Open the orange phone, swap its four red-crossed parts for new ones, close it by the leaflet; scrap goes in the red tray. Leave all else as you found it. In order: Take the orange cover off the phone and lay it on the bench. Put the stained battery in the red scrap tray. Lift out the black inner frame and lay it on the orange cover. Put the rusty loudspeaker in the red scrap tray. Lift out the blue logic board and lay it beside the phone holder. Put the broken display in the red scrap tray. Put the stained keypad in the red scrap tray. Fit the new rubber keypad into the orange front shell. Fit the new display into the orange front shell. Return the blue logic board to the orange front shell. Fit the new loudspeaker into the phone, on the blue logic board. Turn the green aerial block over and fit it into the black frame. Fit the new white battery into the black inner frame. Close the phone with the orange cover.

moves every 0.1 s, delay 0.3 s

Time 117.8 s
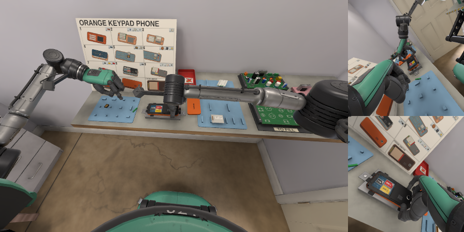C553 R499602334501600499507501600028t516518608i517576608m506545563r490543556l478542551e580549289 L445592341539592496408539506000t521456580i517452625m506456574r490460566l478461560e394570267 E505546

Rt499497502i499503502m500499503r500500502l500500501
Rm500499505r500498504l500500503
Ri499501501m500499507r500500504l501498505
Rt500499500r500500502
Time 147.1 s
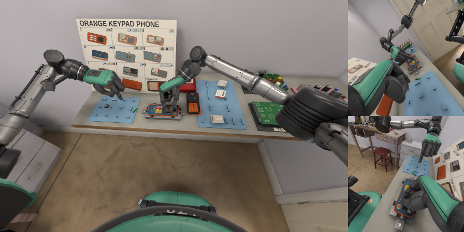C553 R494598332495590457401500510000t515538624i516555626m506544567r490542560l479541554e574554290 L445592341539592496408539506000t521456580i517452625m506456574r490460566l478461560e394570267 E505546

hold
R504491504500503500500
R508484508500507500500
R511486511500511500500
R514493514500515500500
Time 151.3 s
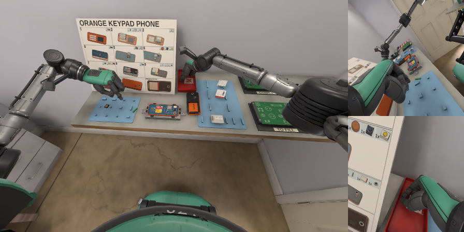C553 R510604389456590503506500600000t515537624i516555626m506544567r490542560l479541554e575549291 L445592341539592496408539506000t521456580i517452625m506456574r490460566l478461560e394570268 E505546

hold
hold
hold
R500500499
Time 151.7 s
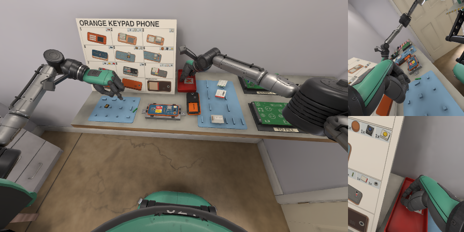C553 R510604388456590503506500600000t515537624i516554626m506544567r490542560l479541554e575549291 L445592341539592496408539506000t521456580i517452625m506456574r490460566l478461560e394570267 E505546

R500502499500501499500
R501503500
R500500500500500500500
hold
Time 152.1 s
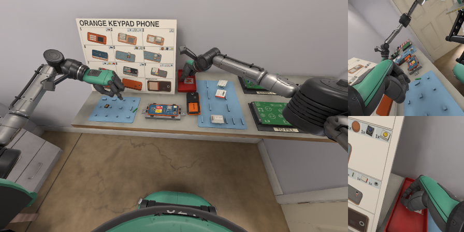C553 R510604388457590503507500600000t515537624i516554626m506544567r490542560l479541554e575549291 L445592341539592496408539506000t521456580i517452625m506456574r490460566l478461560e394570267 E505546

R500500500
hold
hold
hold
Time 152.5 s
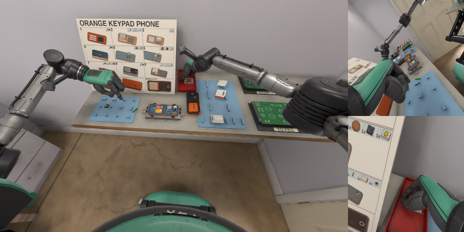C553 R510604388457590503507500600000t516537624i516554626m506544567r490542560l479541554e575549291 L445592341539592496408539506000t521456580i517452625m506456574r490460566l478461560e394570267 E505546

Rm500500501
Rt500502499i500499499m500500502r500499501l500499501
Rt500499500i500503500m500501503r500498503l501498503
Rt499496500i499506500m500501504r500498504l500499504
Ri499506500m500500502l500499504
Rt499495500i499505500m500500502r500500502l500500502
R500498500i500502500m500500502l500500501
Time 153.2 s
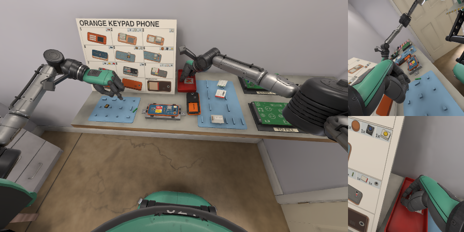C553 R510604388457590503507500600000t515537624i516556625m506544571r491540563l479539557e575549291 L445592341539592496408539506000t521456580i517452625m506456574r490460566l478461560e394570267 E505546

R500493500r499501501
R500487500m500499501
R500483499t500501500m500499501r500500501
R501482499
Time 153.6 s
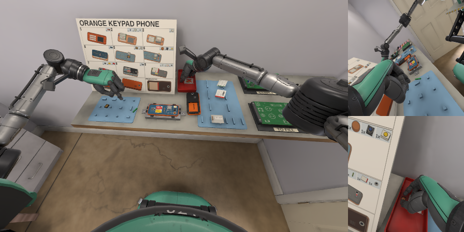C553 R510603388457590503507500600006t515532624i516561625m506544573r490540565l479539559e575548291 L445592341539592496408539506000t521456580i517452625m506456574r490460566l478461560e394570267 E505546

R501488500
hold
hold
hold
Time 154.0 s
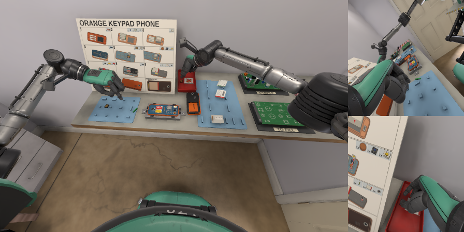C553 R511596388457590503507500600004t515533624i516561625m506544574r490540566l479539559e577546291 L445592341539592496408539506000t521456580i517452625m506456574r490460566l478461560e394570267 E505546

Rt500499501i499502501
Rt500489503i499513503
Rt500474503i499529502
Rt500463499i499538498
Rt501466496i501531495
Ri501517496
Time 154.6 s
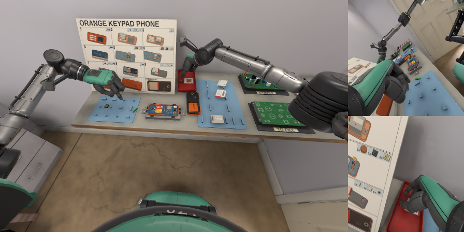C553 R511596388457590503507500600022t515522627i515575628m506544574r490540566l479539559e577546291 L445592341539592496408539506000t521456580i517452625m506456574r490460566l478461560e394570267 E505546

hold
hold
hold
hold
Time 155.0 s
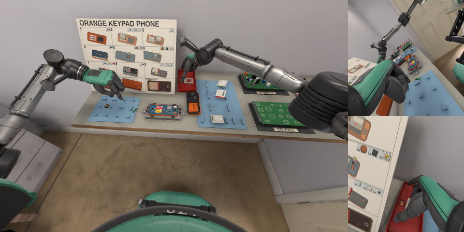C553 R511596388457590503507500600071t515489623i515606624m506544574r490540566l479539559e577546291 L445592341539592496408539506000t521456580i517452625m506456574r490460566l478461560e394570267 E505546

R501493495500497499500t500508502i500498501
R502487490500493499500t500514502i500492502
R504489484500489499500t500515500i500489502
R505495479500485499500t500512496i500488501
R505498475500483499500t500509490i500489495
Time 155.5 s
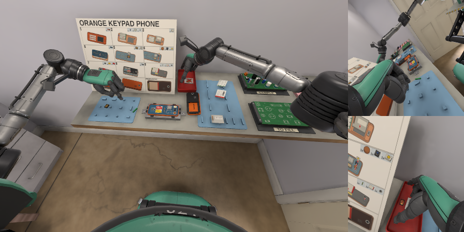C553 R511593385458591500500500600059t516498625i515600625m506544574r490540566l479539559e579545291 L445592341539592496408539506000t521456580i517452625m506456574r490460566l478461560e394570267 E505546

R505498474501482499500t500510484i500490490e520500491
R505498474501482498500t500506489i500490484
R505498474500482498500t500504492i500497492
R505499473499482499500i500497493
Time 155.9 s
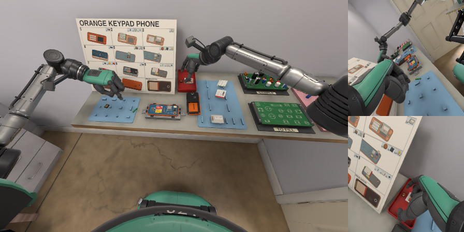C553 R513592376460591492478499598039t516511615i515586621m506544574r490540566l479539559e588546287 L445592341539592496408539506000t521456580i517452625m506456574r490460566l478461560e394570267 E505546

R505499473500481499500t500503499i500499502m500500499r500500499l500500499
R503499474500481498500t499500500i500498497m499500500r499500500l500500501
R500498475500482498500l500500501
R495499477500482499500t500499500
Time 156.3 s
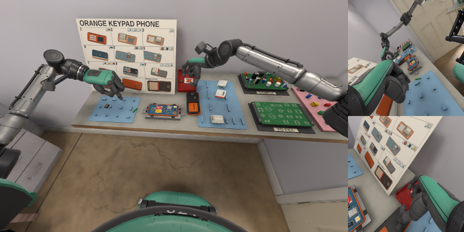C553 R516592363467593482450499587031t516516608i515580612m506544574r490540566l479539559e594547283 L445592341539592496408539506000t521456580i517452625m506456574r490460566l478461560e394570267 E505546

R491499478500482499500
R486499480500482499500m501500500r501500500
R483499482501482499500e490499507
R479500483501482499500
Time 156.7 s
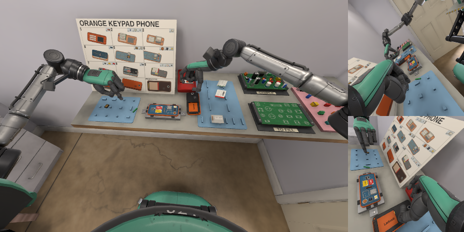C553 R514591354474594476431500573031t516515608i516579609m505543574r489540566l478539560e595548282 L445592341539592496408539506000t521456580i517452625m506456574r490460566l478461560e394570267 E505546

R477500484501482499500
R477500484501482499500l500500499
R477500484501482499500
R477501484502483499500
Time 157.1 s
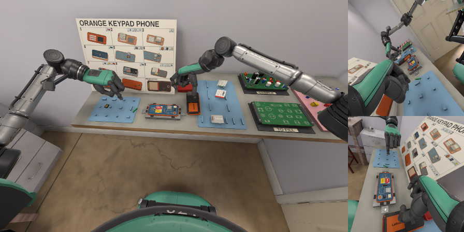C553 R506591346483594472414500551032t516515608i516579609m506544574r490540566l479539560e589549285 L445592341539592496408539506000t521456580i517452625m506456574r490460566l478461560e394570267 E505546

R476501484502483500500
R477502484502482500500
R478505485501482500500
R481510487501485499500
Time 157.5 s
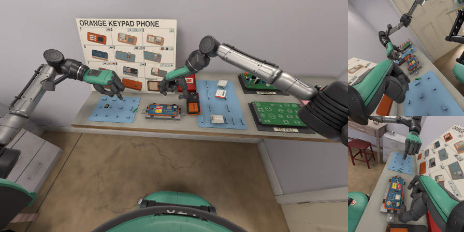C553 R496592339492595471404500527032t516515608i516579609m506544574r491540566l478539559e581550289 L445592341539592496408539506000t521456580i517452625m506456574r490460566l478461560e394570267 E505546

R484515488501487499500e483502504
R489516492501491500500
R494514496501495501500
R498509498
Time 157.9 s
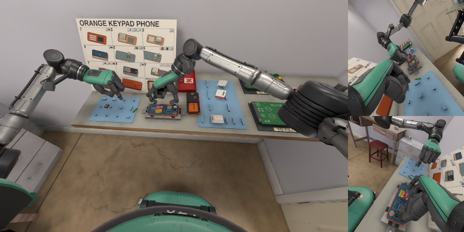C553 R487597333500596472400501502032t516515608i516579609m506544574r491540566l478539559e572551291 L445592341539592496408539506000t521456580i517452625m506456574r490460566l478461560e394570267 E505546

R499504498500499500500
R499501499
hold
hold
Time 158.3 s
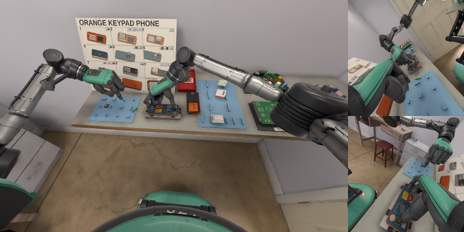C553 R486600332501596472400500498032t516515608i516579609m506544574r491540566l478539559e570552291 L445592341539592496408539506000t521456580i517452625m506456574r490460566l478461560e394570267 E505546

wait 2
R500500500
R500502500
R500503499
R501503499
R501503499
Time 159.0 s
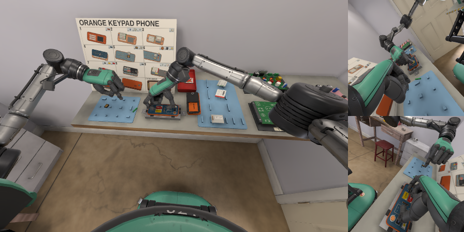C553 R486601332501596472400500499032t516515608i516579609m506544574r491540566l478539559e570553291 L445592341539592496408539506000t521456580i517452625m506456574r490460566l478461560e394570267 E505546

R500504500
R500504500
R500503500
R500503500
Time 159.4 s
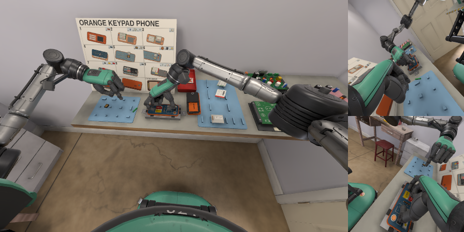C553 R486603332501596472400500499032t516515608i516579609m506544574r491540566l478539559e570553291 L445592341539592496408539506000t521456580i517452625m506456574r490460566l478461560e394570267 E505546

R500503500
R500499500
hold
hold
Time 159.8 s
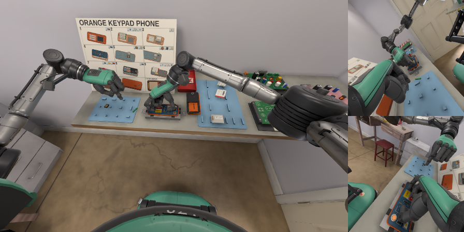C553 R486604332501596472400500499031t516515608i516579609m506544574r491540566l478539559e569554291 L445592341539592496408539506000t521456580i517452625m506456574r490460566l478461560e394570267 E505546

hold
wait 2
R500500499
R500501499501501501500
R500502499
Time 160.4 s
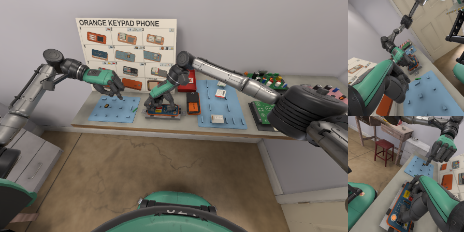C553 R486603332501596472400500499032t516515608i516579609m506544574r491540566l478539559e569554291 L445592341539592496408539506000t521456580i517452625m506456574r490460566l478461560e394570267 E505546

R500503499
R500499500
hold
hold
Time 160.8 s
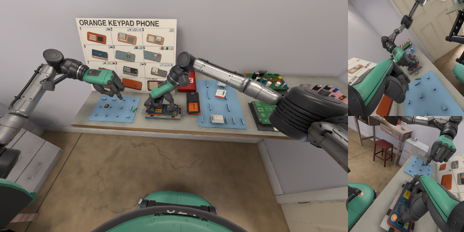C553 R486604332499596473400499500031t516515607i516579609m506544574r491540566l478539559e570554291 L445592341539592496408539506000t521456580i517452625m506456574r490460566l478461560e394570267 E505546

R500500499
hold
hold
hold
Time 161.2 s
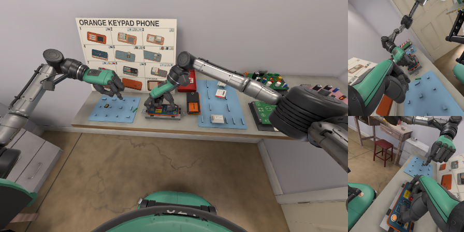C553 R486603332500596473400499499032t516515608i516579609m506544574r491540566l478539559e570554290 L445592341539592496408539506000t521456580i517452625m506456574r490460566l478461560e394570267 E505546

R500501500
R500502500
Rt499500500
R500502499t500505499i501495499
hold
R500502500
Ri500499500
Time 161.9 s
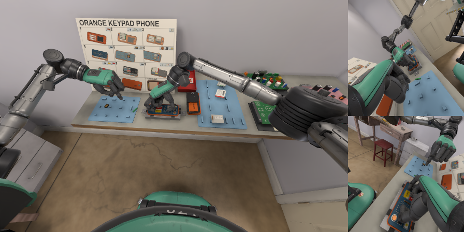C553 R486604332500596473400499499031t516515607i516579609m506544574r491540566l478539559e570554291 L445592341539592496408539506000t521456580i517452625m506456574r490460566l478461560e394570267 E505546

Ri500497499m500500499r500500499
Rt500505499i501494498m500500497r500500497l501500498
Rt500506499
R500502500i501493498m500500497r500500497l501501497
Rm500500497r500500497
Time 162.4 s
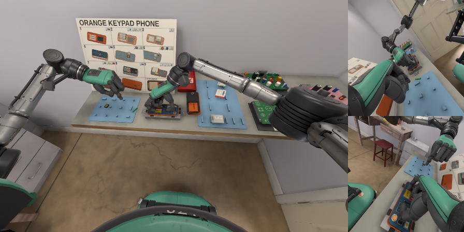C553 R486604332500596473400499499027t517518607i516576608m507544573r491540565l479539559e570555291 L445592341539592496408539506000t521456580i517452625m506456574r490460566l478461560e394570267 E505546

Rt499506499m500500497l501500498
Rm500500497r500500497l500500498
hold
Rm500500497r499500497l500500498
hold
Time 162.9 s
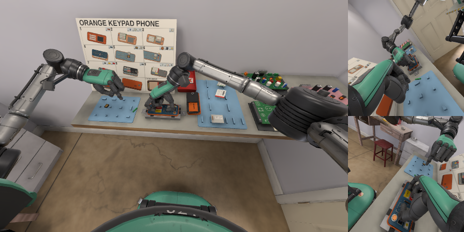C553 R486604332500596473400499499027t517518607i516576608m507544568r491540560l479540555e570555291 L445592341539592496408539506000t521456580i517452625m506456574r490460566l478461560e394570267 E505546

Rm500500497r500501498l500501498
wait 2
R500500499m500501498r499501499l500501499
R500498499
R500495500
R501493501r500502499
